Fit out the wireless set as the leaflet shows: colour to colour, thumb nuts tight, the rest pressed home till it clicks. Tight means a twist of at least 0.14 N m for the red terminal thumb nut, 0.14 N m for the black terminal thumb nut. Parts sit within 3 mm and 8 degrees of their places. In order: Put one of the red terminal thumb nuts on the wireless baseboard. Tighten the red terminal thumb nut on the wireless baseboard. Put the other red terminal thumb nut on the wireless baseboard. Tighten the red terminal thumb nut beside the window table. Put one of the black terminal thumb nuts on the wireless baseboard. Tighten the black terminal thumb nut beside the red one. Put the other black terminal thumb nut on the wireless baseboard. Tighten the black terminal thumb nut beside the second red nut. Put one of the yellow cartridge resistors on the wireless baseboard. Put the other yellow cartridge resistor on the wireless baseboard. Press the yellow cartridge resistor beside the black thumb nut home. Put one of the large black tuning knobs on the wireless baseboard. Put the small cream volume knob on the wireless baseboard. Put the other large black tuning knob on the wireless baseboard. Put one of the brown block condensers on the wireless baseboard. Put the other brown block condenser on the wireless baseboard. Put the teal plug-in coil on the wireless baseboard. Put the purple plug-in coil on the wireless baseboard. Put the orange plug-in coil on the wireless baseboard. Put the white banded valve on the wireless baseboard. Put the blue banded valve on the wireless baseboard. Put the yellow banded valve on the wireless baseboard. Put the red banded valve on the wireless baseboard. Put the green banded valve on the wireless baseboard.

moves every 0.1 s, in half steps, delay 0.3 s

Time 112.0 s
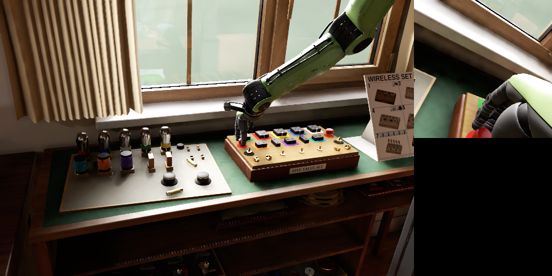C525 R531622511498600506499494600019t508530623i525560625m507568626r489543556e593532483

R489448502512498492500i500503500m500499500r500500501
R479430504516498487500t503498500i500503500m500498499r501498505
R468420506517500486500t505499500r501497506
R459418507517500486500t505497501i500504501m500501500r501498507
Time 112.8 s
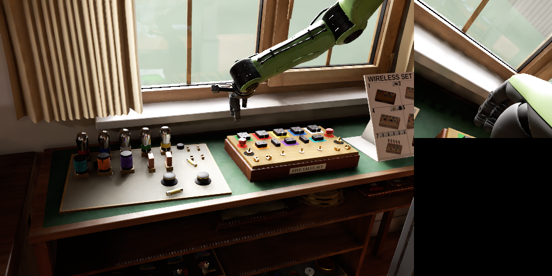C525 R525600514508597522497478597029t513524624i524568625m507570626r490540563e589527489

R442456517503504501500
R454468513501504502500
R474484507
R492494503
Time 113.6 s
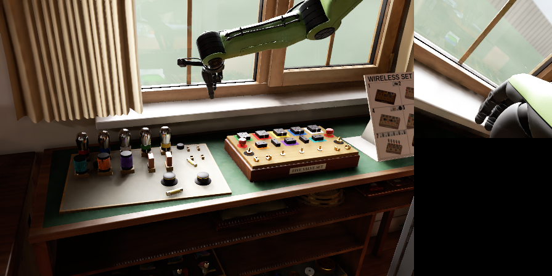C525 R506584519511596527502473596032t514523624i524570625m506571626r490540566e572524487

R500504500
R500512500e500512500
R501524497e500526500
R499536498e500538500
R500546500e499544498
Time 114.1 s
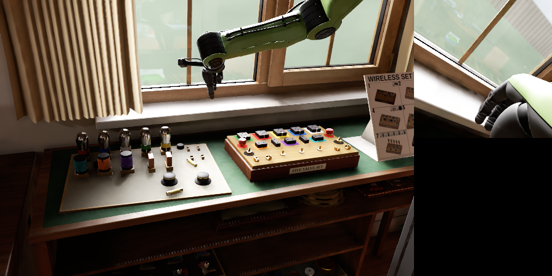C525 R506584519511596527501473596032t514523624i524570625m506571626r490540566e572524487

R500556500e499548496
R499556498e499548496
R499550498e498546497
R499546498e499544498
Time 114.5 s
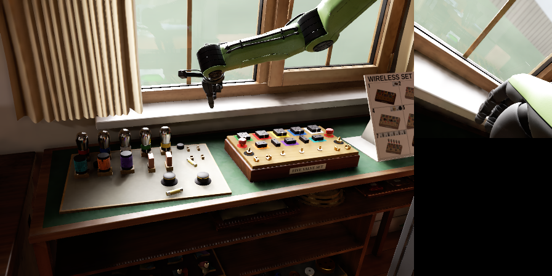C525 R506593519511596527501473596032t514523624i524570625m506571626r490540566e572532488

R499546498e499544498
R499544498e500544500
R499544498e500544500
R500544500e500544500
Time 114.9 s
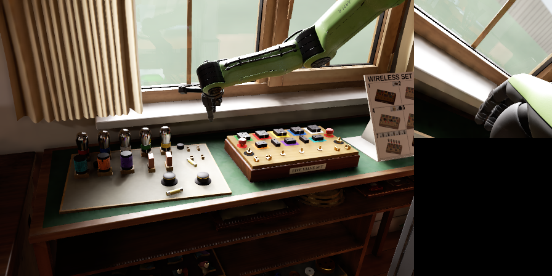C525 R506604519510596526501473596032t514523624i524570625m506571626r490540566e572542487

R500546500e499544498
R499546498e499544498
R499544498e499544498
R499536498e498542501
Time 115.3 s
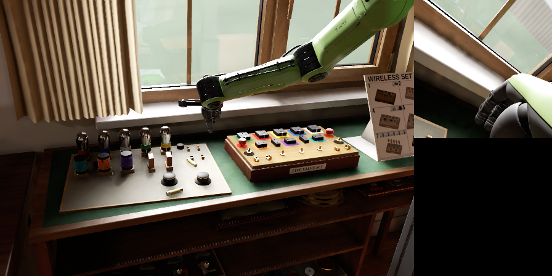C525 R506614519511596526501473596032t514523624i524570625m506571626r490540566e572552487

R499524498e499530503
R499510498
hold
hold
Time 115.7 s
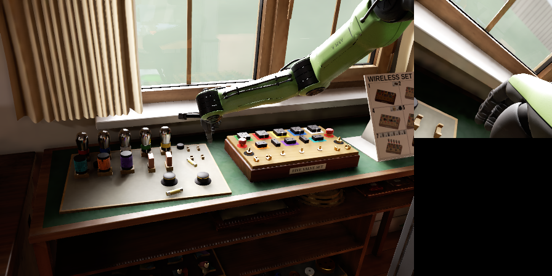C525 R506623519511596527502473596032t514523624i524570625m506571626r490540566e572562487

hold
hold
R489502505498500501500
R475502509497500502500
R457500514492500503500
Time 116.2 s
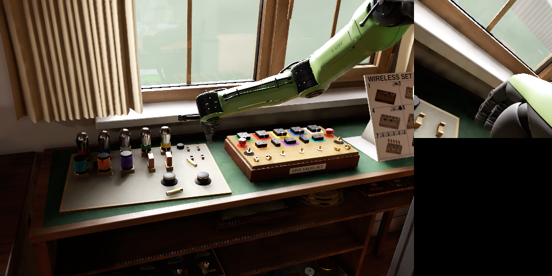C525 R506623519511596527501473596032t514523624i524570625m506571626r490540566e572564488

R440498518491500504500
R427498524487500506500
R423500524486498507500
R432500523484498505500
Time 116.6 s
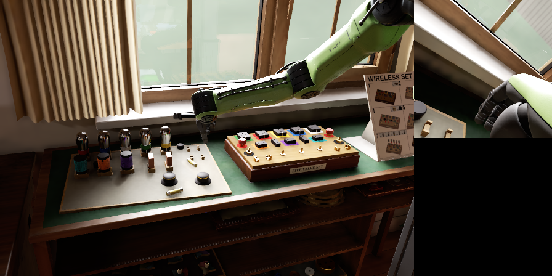C525 R500624521509597524502475597032t514523624i524570625m506571626r490540566e568564485

R447500518485500503500
R469506511489500502500
R487510506494500502500
R498506504497500499500
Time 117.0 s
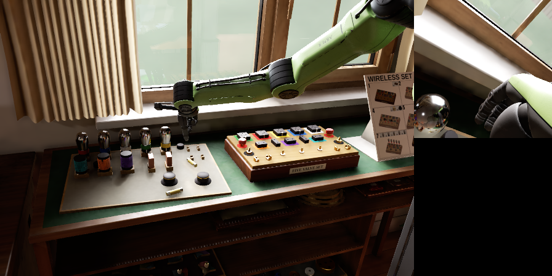C525 R485624525506599513502487599032t514524624i524570625m506571626r490540566e553562479

R500500500
hold
hold
R501512502498506504500
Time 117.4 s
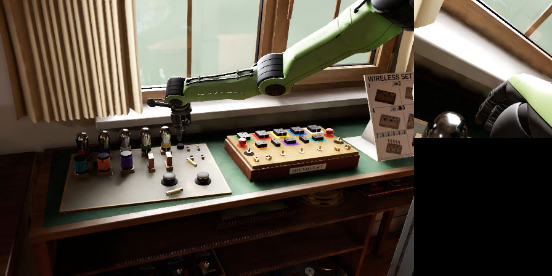C525 R480625527506600507502493600032t514524624i524570625m506571626r490540566e546559475

R501524502494512506500
R502536499492508505500
R501542497492500505500t501504500i500497500m500495499
R501536497496494505500t501511500i500489500m500489499
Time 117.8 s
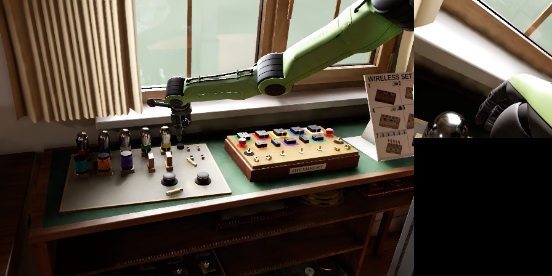C525 R480626527505600506504494600032t514524624i524570625m506571626r490540566e545559475

R502524499498492504500t501505499i500499500m500497499
R501512502t500502500i500499500m500498500
Rt500503499i500499500m500499500
R500502500t500508498i499494499m500495499r500500499
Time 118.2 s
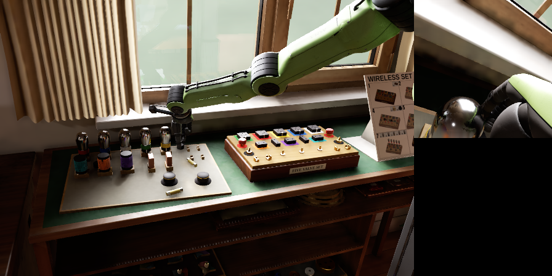C525 R480634526501600501506499600023t515528624i524567625m506566625r490540566e541558472

Rt500511497i499493498m500494498r500500497
Rt500508498i499496499m500495498
Rt501509498i499496499m500495498r500500497
Rt501510498r500500497
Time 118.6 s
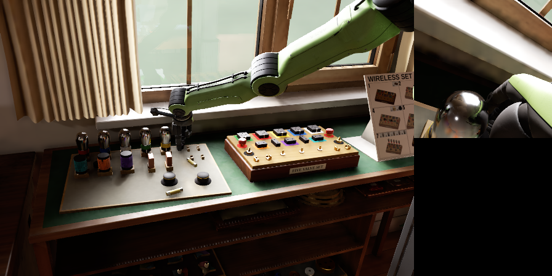C525 R480636527500600500504500600020t515529624i524564625m506565625r490540566e541558471

hold
Rt501508498m500496499
Rt500502500i500499500m500499500r500500501
Rt500499500i500501500m500501500
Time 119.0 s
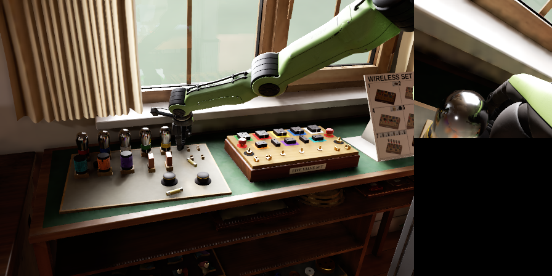C525 R480636526500600501504499600019t515530624i523564625m506564625r490540562e541558471

Rt500498500i500502500m500502500
R500498500t500497500i500503500m500503500
R500488500502500499500t500496500i500504500m500504500
R500476500503502498500r500500501
R500466500505502497500i500503500r500500502
R500462500506502494500t500499500m500501500r500500503
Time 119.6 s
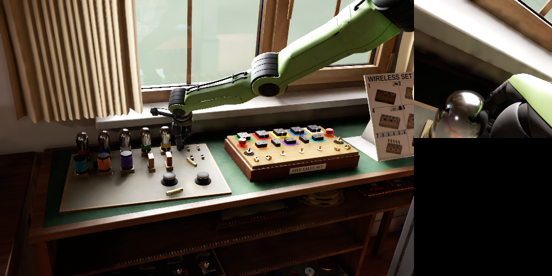C525 R480636526501600501504499600025t515527624i524566625m506567625r490540562e541558471

R500464500504502495500t500499500r500500503
R501472497503502498500
R501484497
hold
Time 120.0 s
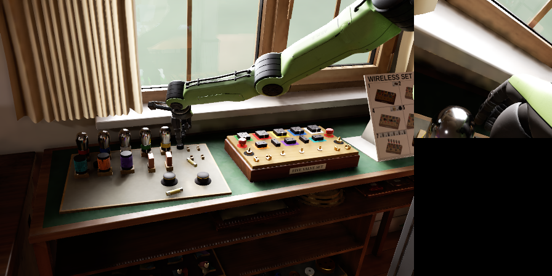C525 R480628527504600504505495600030t515524624i524570625m506570625r490540564e544558474

R502498499500500500500
hold
R500500500
hold
